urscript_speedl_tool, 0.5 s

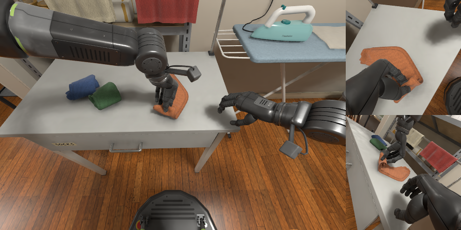R 183 374 256, -28 92 28, -65 -39 65, 40, tips 15 19 125, 21 74 125, 4 75 125, -13 75 122, -27 77 109. L -22 383 302, -14 94 -31, -39 -34 -85, 1, tips 17 -37 126, 20 -54 126, 8 -52 127, -13 -47 122, -28 -49 109. Base. Head 0 46. Camera 1252, 0 82 57, 100 0 0

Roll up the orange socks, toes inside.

speedl(in_tool([0.000, 0.000, 0.000, 0.00, 0.00, 0.00]), a=5) # right
rq_move(148) # right
set_thumb([0.000, 0.000, 0.000]) # right
set_index([0.000, 0.000, 0.000]) # right
set_middle([0.000, 0.000, 0.000]) # right
set_ring([0.000, 0.000, 0.000]) # right
set_little([0.000, 0.000, 0.000]) # right
speedl(in_tool([0.001, -0.025, -0.022, -0.41, 0.03, -0.06]), a=5) # left
rq_move(255) # left
set_thumb([0.000, 0.000, 0.000]) # left
set_index([0.000, 0.000, 0.000]) # left
set_middle([0.000, 0.000, 0.000]) # left
set_ring([0.000, 0.000, 0.000]) # left
set_little([0.000, 0.000, 0.000]) # left
set_base([0.000, 0.000, 0.000])
set_head([0.00, 0.00])
